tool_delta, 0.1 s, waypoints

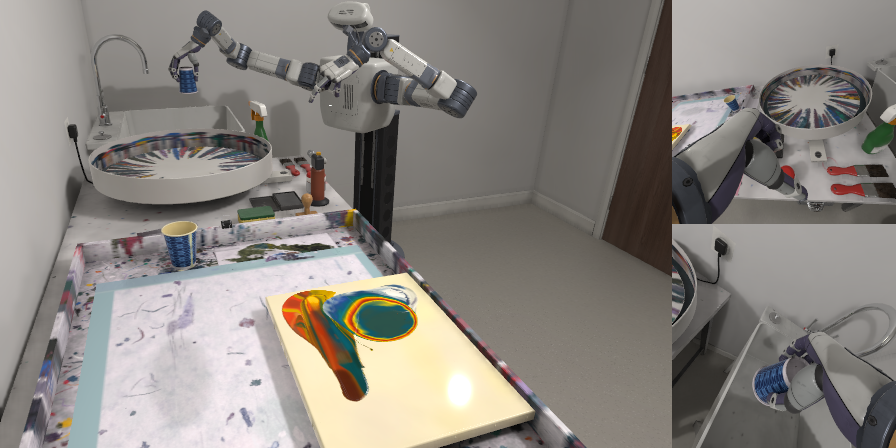R -574 292 1965, 0 100 0, -98 0 -21, 52, tips 15 11 125, 21 76 126, 4 80 125, -13 75 122, -28 90 109. L -39 275 1558, -33 90 29, 78 8 62, 34, tips 15 12 123, 20 -38 68, 6 -37 69, -13 -107 122, -19 -35 59. Base. Camera 1366, 0 42 91, 100 -1 0

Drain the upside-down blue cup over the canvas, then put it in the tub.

R482512517500500514486t500504500i501498500m500498500r500500500l500500500 L500499500501499500499t500500500i500501501m500500500l500500500 B500500500
